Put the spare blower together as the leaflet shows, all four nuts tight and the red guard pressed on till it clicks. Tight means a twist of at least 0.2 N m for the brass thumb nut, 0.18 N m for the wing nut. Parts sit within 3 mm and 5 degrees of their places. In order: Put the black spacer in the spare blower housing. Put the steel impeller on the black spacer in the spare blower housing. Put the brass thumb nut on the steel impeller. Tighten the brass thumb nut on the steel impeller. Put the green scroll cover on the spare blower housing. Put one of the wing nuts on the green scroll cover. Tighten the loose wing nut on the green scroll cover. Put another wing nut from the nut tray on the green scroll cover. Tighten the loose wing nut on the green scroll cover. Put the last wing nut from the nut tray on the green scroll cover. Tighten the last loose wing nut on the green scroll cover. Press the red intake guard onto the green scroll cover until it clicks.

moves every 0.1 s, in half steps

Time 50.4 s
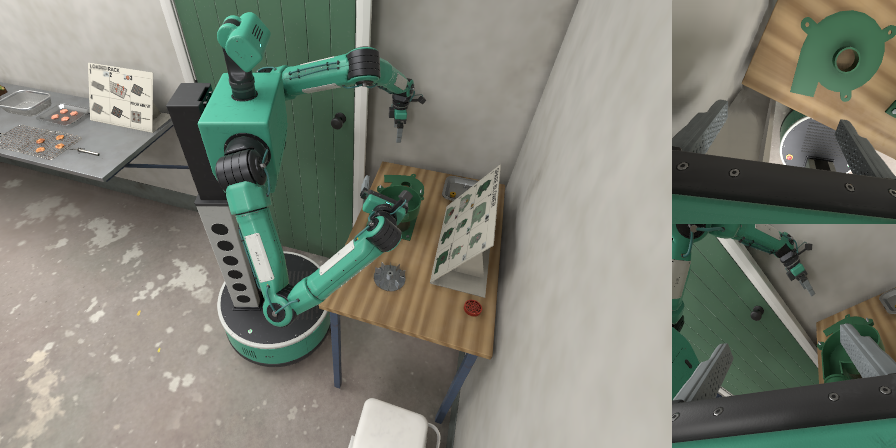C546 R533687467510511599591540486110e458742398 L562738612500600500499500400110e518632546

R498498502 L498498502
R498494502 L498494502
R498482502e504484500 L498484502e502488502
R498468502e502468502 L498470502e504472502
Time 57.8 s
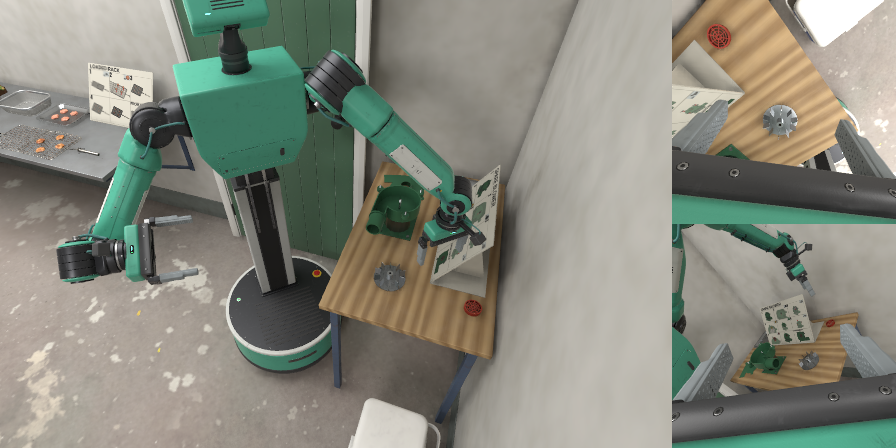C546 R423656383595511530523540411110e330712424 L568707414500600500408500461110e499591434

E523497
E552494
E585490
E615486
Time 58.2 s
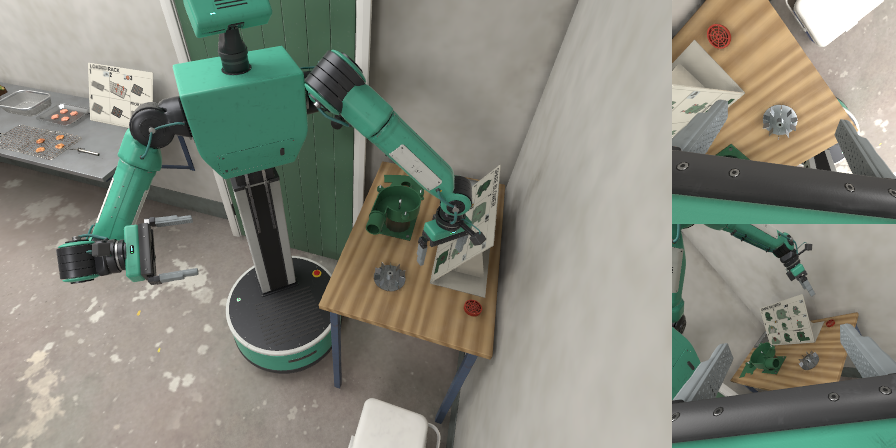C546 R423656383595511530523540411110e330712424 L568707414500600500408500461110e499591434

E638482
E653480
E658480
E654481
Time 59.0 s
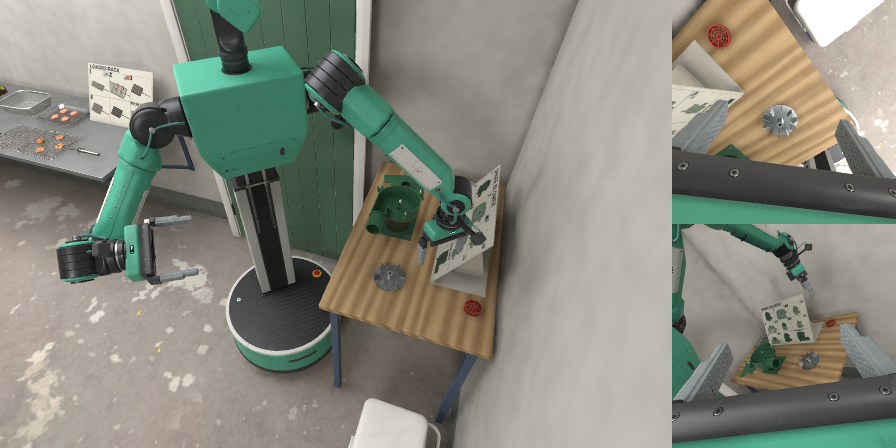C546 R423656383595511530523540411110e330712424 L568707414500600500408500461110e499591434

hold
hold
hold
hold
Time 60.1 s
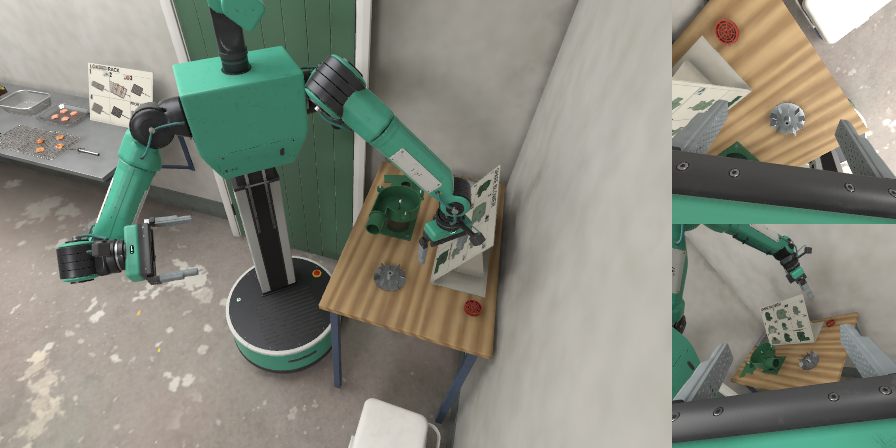C546 R423656383595511530523540411110e330712424 L570710419503600505408504462110e500594433

L547552587524502485500e519550480
L553560607529506480500e518562475
L559562625534508479500e520574474
L563560642538510476500e522584474
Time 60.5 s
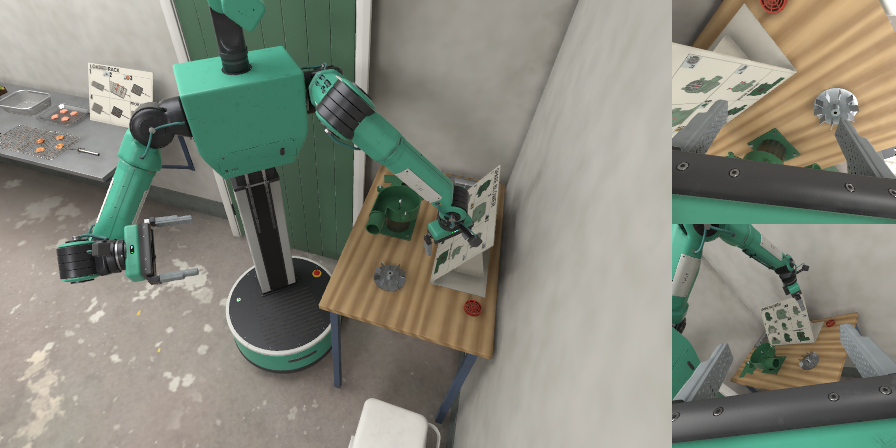C546 R423656383595511530523540411110e330712424 L580721436514597522408520466110e504605428

L566554657543514475500e522596476
L568544666547520476500e523604481
L566534667548524478500e518614484
L561522668550528481500e517624490
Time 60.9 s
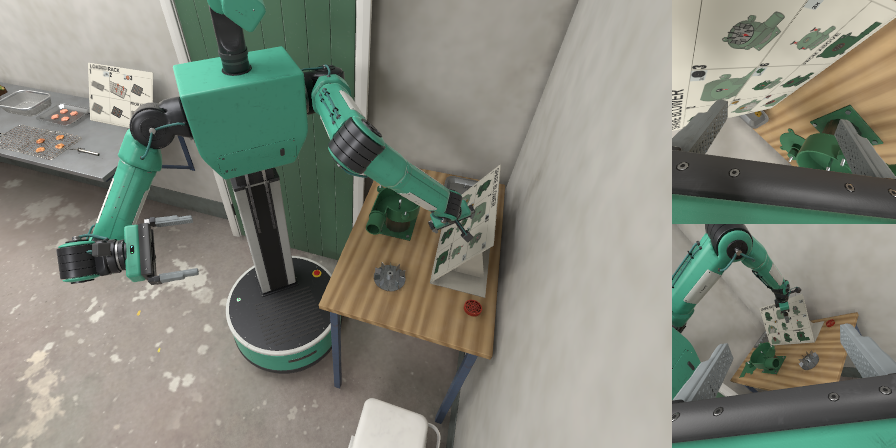C546 R423656383595511530523540411110e330712424 L595733474535579550411545492110e510626424

L556508665549530483500e511628496
L552498656548534487500e509628504
L546490644549536493500e507628512
L539486630548538499500
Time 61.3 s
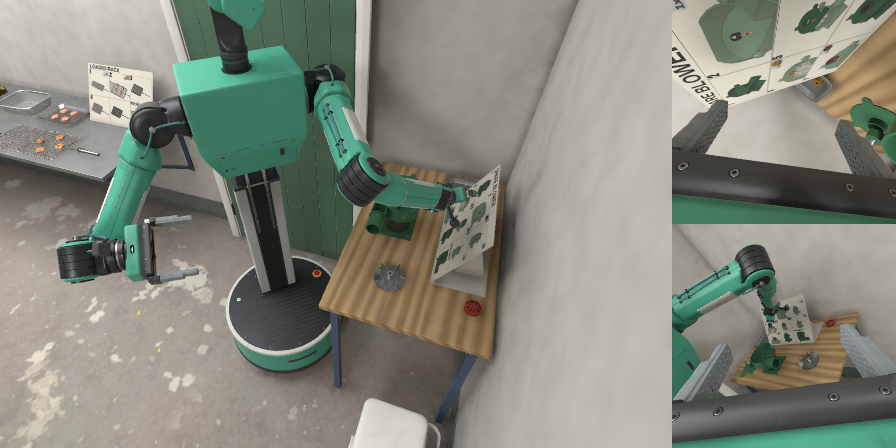C546 R423656384595511530523540411110e330712424 L606733507555554563418549530110e514651425

L533482614545536502500
L525480602542534506500e497612530
L518482589537532509500e494606534
L513484577532530512500e492596535
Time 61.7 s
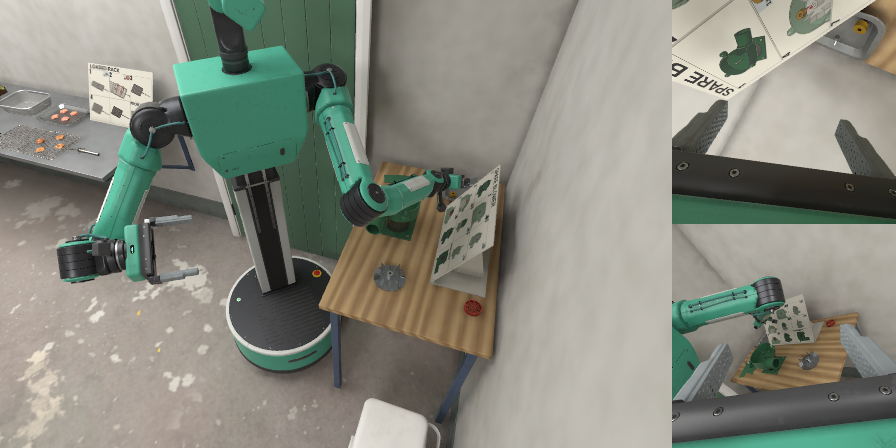C546 R423656383595511530523540411110e330712424 L612729529569538561428531562110e515673431

L507486565530526513500
L504488552524520512500
L501492541520516511500e494552527
L500494533516512510500e492544525
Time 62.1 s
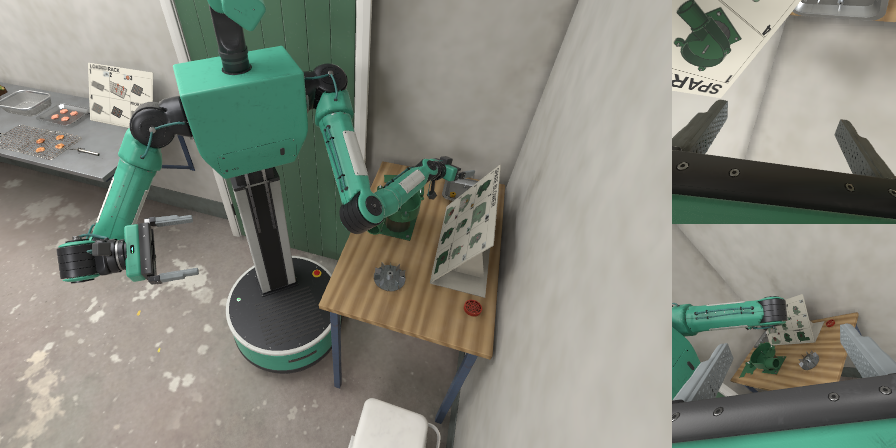C546 R423656384595511530523540411110e330712424 L613727539575534557436513576110e515688438

L498496524510508509500
L501496515505506503500
L500498508
L499500504500500500500
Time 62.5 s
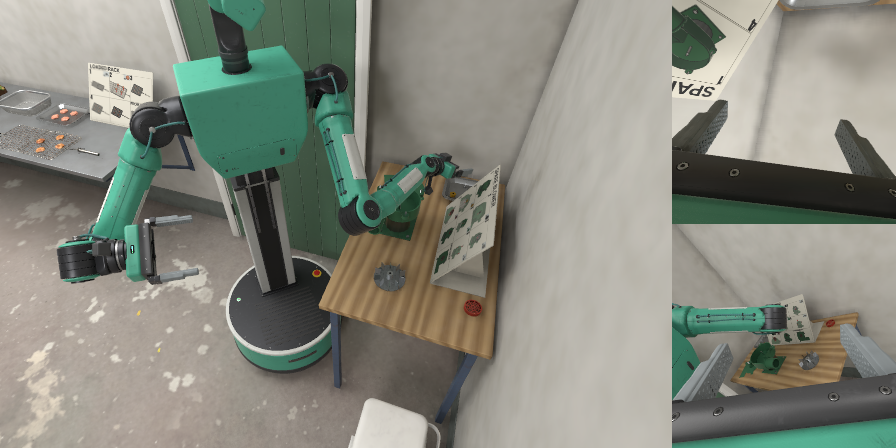C546 R423656383595511530523540411110e330712424 L613726544576534555440505580110e514692441

hold
hold
L506508508511506513460
L511518515525514526460
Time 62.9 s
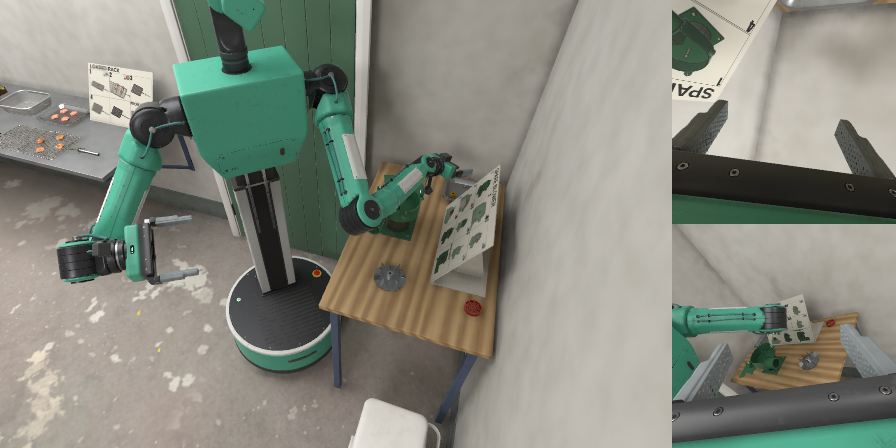C546 R423656383595511530523540411110e330712424 L613726544576535555441500581101e515692441

L513526526538524540460
L511530531548532550460
L508528535554536552472e494564550
L506528536554538550500e480576561
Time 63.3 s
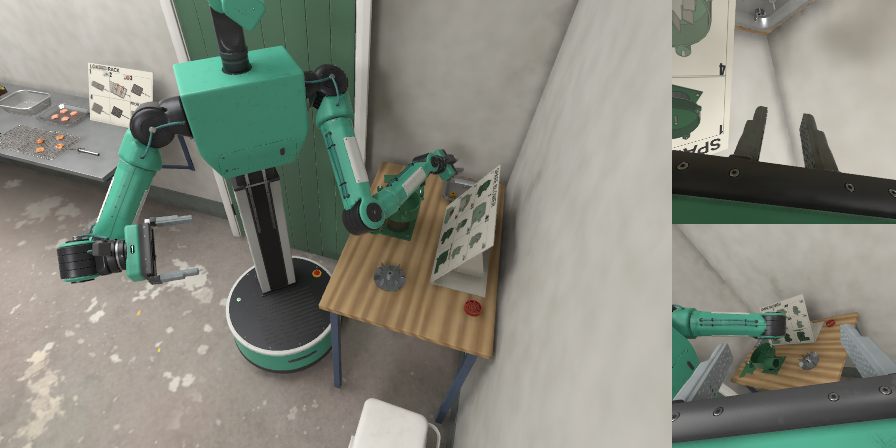C546 R423656384595511530523540411110e330712424 L616732550574542552466456583035e516702449

L506528536556542550500e471582573
L506526534557544548500e464582584
L507524532557546544500
L507524532556546542500
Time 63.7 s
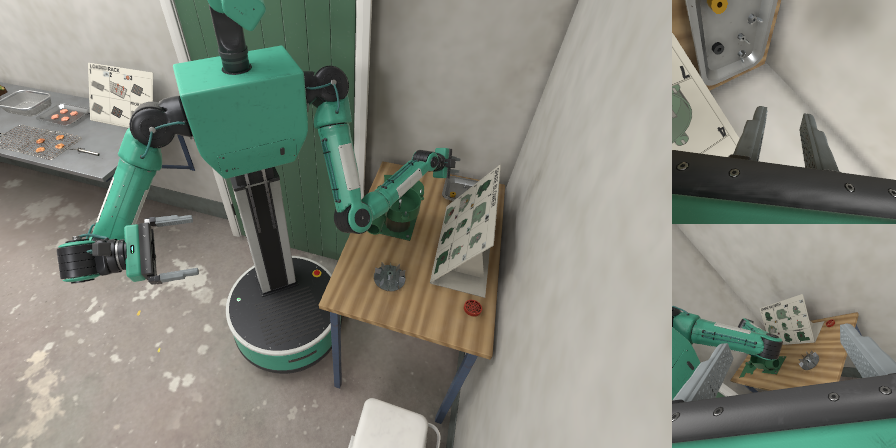C546 R423656384595511530523540411110e330712424 L617738557573548548513421559035e509720467

L507524530556546542500
L508524529556548540500
L508526527556550540500
L508526529556550542500
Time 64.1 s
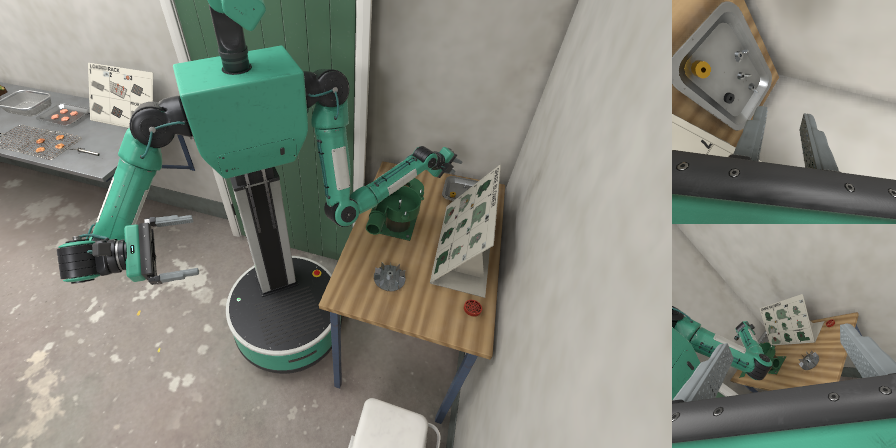C546 R423656383595511530523540411110e330712424 L619743562574552543552415511035e500733491

L510524527554550541500e473534631
L513524524552550543500e481524633
L512526519550550542500e490512631
L514526518547552544500
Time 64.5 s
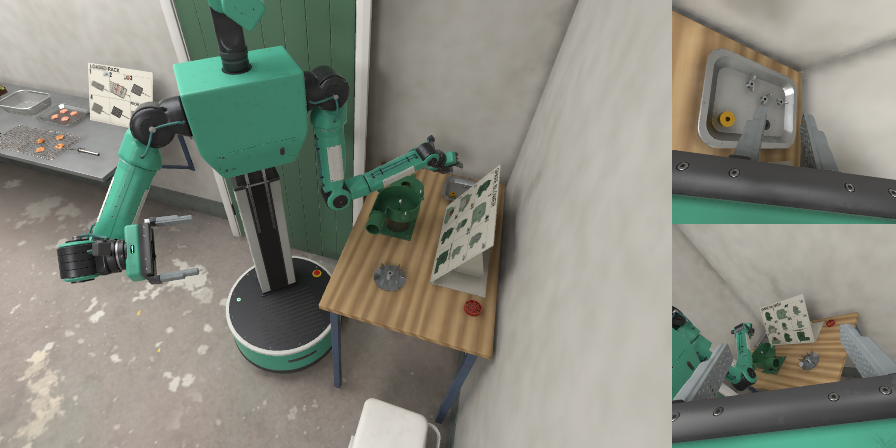C546 R423656384595511530523540411110e330712424 L622748567571559539570442458035e496738519

L515528516545554545500
L515526514543554545500
L514528511539556546500
L515526508536556547500
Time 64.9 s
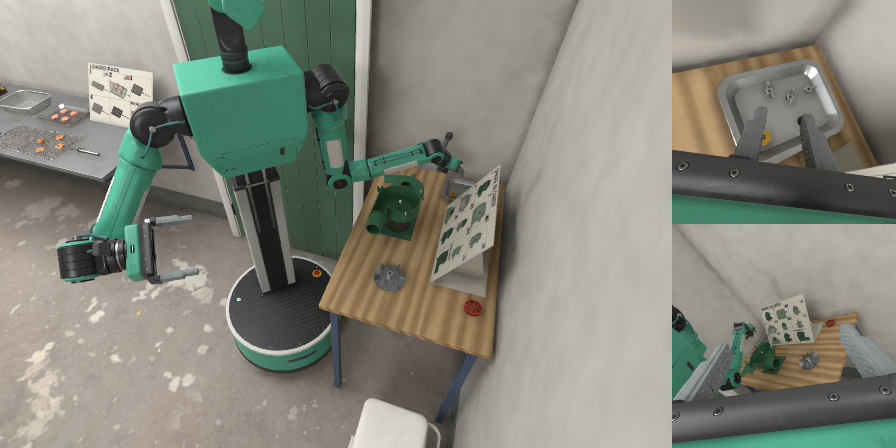C546 R423656384595511530523540411110e330712424 L625755569563570533558486420035e499735545

L517524506532558547500
L518524502528560546500
L516524500525560543500
L517522498521562542500
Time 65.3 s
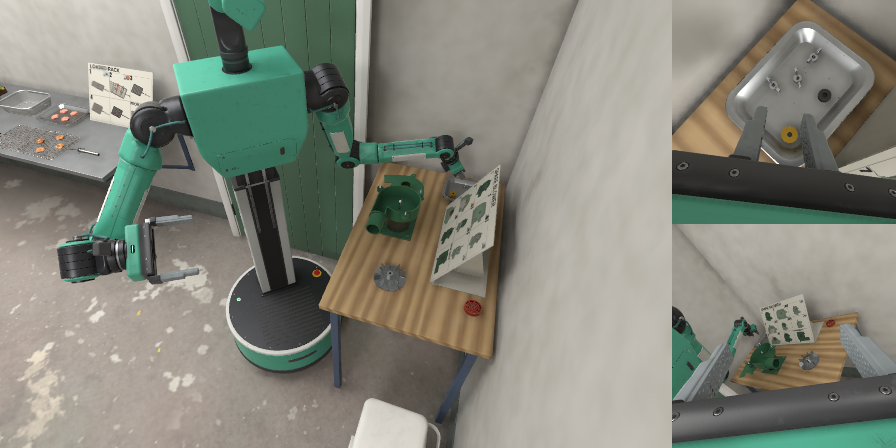C546 R423656384595511530523540411110e330712424 L629760570550583526517520404035e509726565

L517520498519564543500
L517518496517564541500
L518518492513566540500
L519518490510568537500
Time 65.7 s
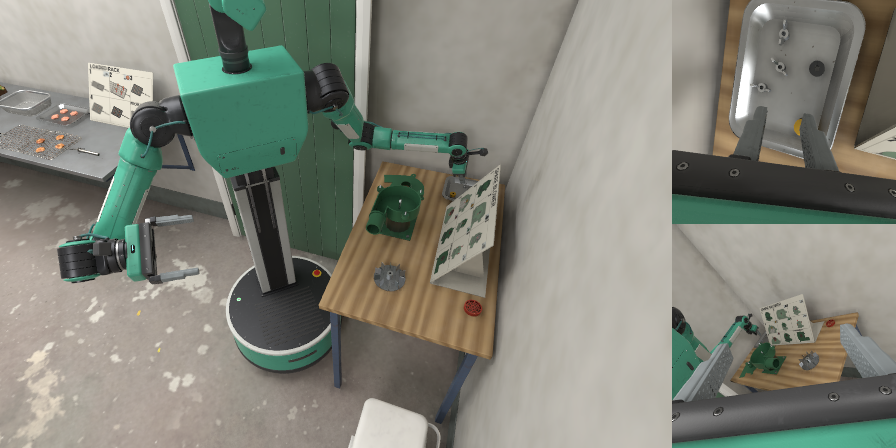C546 R423656384595511530523540411110e330712424 L633765568532593518463530412035e523714578

L519518488506570536500
L519518488502572533500
L522516485499574531500
L524516483498576528500
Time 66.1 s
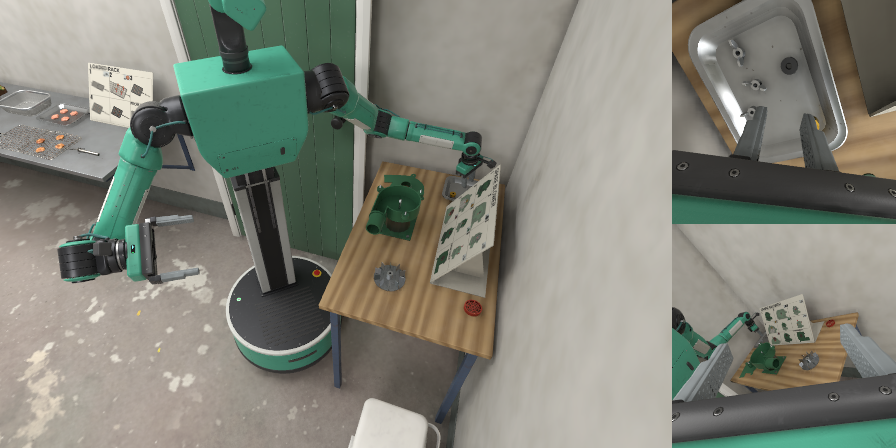C546 R423656384595511530523540411110e330712424 L637770565514599508418517445035e539704581

L527516482496576524500
L525516481493570519500
L522512487495558513500
L516506492496542507500
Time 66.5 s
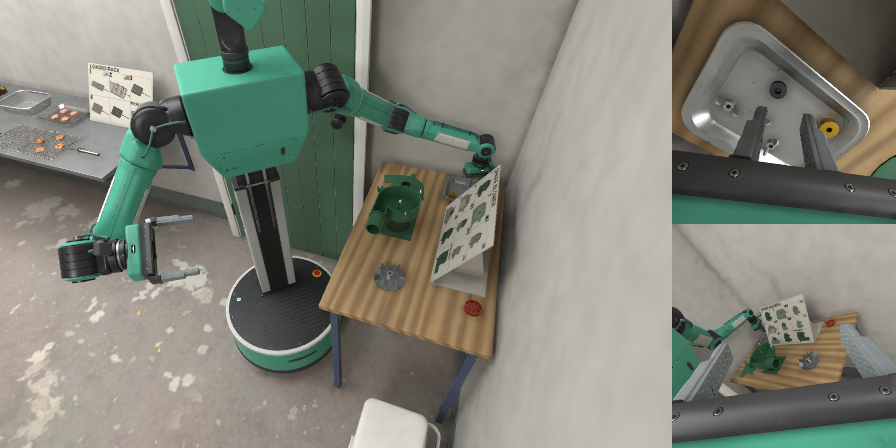C546 R423656384595511530523540411110e330712424 L643773562502600502401502487035e552697575

L507502496497522503500
hold
hold
L498496501
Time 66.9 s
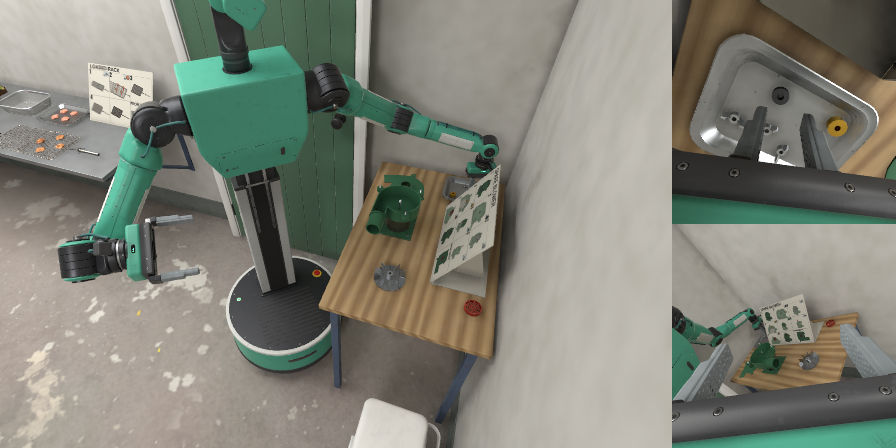C546 R423656384595511530523540411110e330712424 L644774561499600500400499501035e555696573

hold
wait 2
L496496499
hold
hold
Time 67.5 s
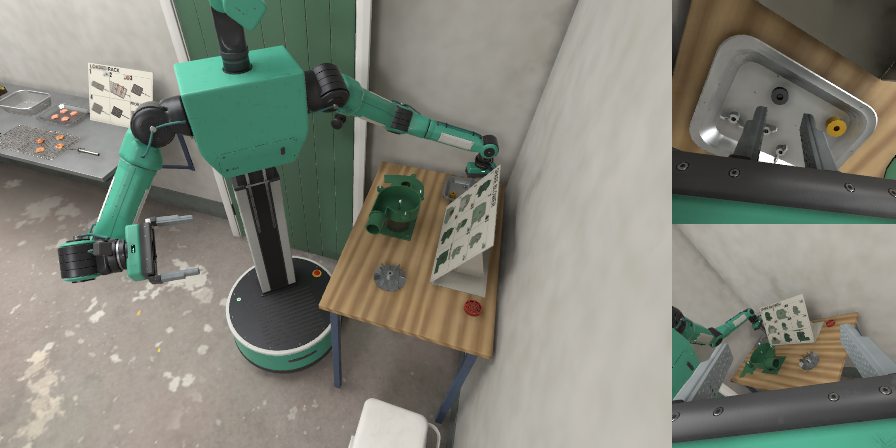C546 R423656384595511530523540411110e330712424 L644774561500600500400500501035e554696574

hold
L502520499
L505542497
L503550497
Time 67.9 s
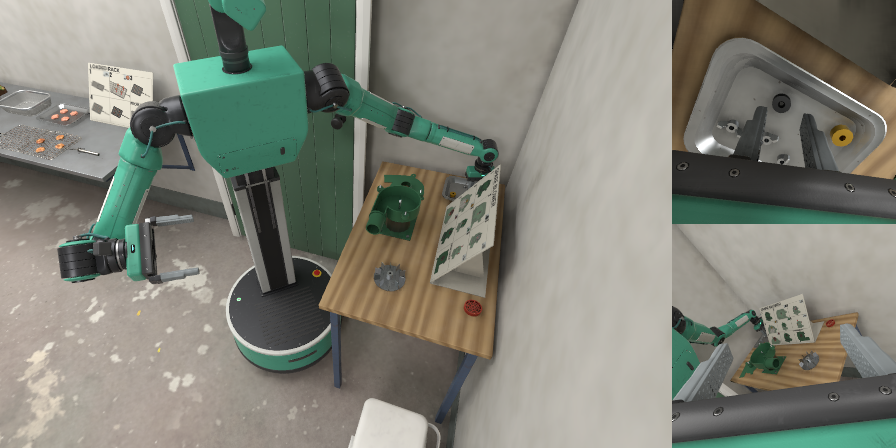C546 R423656384595511530523540411110e330712424 L645780561500600500400500501035e556697570

L503544497
L500534500
L498524501
hold
